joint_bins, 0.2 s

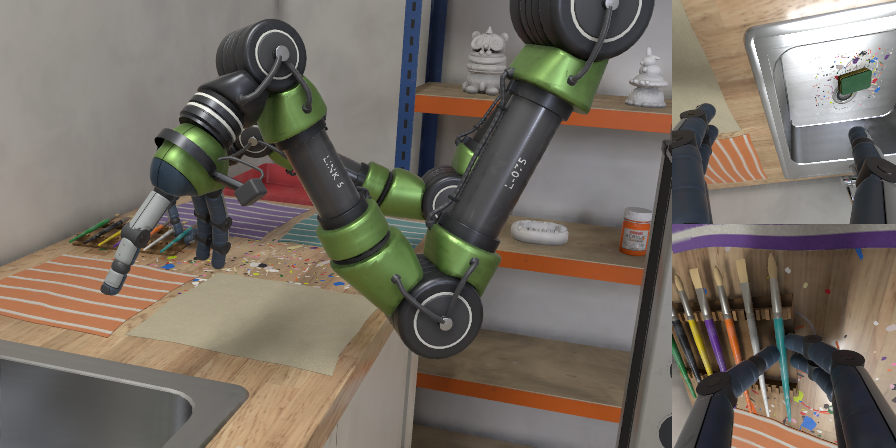R joints -19 25 89 164 59 13, 707 -45 936, 30 -3 -95, -95 -11 -29, 6, tips 0 -12 145, 12 9 147, -12 13 148. L joints 29 16 133 -24 -108 -143, 458 460 1063, 25 0 -97, 22 97 6, 126, tips 0 75 145, 12 -74 147, -12 -74 147. Torso joints 607. Base. Camera 68 1146 1330, 28 -92 -27, -95 -30 5

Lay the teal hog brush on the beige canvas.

128 128 128 128 129 128 0 128 128 128 128 128 128 128 128 128 128 128 128 128 128 128 255 128 128 128 128 128 128 128 128 128 128 128 128 128
